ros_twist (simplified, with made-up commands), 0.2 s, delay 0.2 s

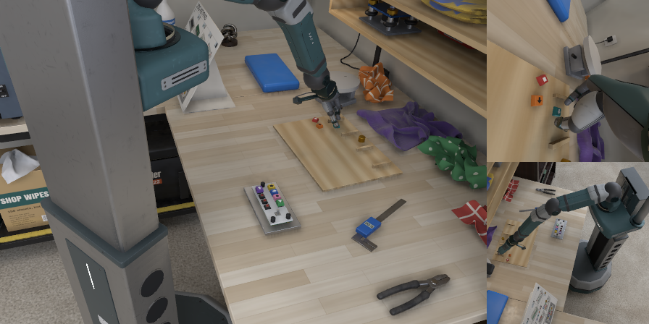R 738 -106 34, 14 -39 -91, 94 35 0, 19, tips 15 23 124, 15 71 126, 6 44 74. Base. Camera -430 -616 761, 64 49 -59, 62 -79 2

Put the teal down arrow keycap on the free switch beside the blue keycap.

twist: {linear: {x: -0.004, y: 0.003, z: -0.019}, angular: {x: -0.25, y: -0.11, z: 0.21}}
gripper: {position: 0.018}
thumb: {thumb_x: 0.000, thumb_y: 0.000, thumb_z: 0.000}
index: {index_x: 0.000, index_y: 0.000, index_z: 0.000}
middle: {middle_x: 0.000, middle_y: 0.000, middle_z: 0.000}
cmd_vel: {linear: {x: 0.000, y: 0.000}, angular: {z: 0.00}}
